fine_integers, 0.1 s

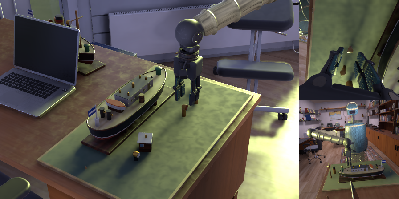R 657 56 830, 0 0 -100, 96 29 0, 40. Camera -207 948 1657, 63 -53 -56, -65 -76 -2
65702,5647,83003,18708,25163,-1,4048

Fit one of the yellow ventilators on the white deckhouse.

65787,5642,83054,18829,25088,-7,4049
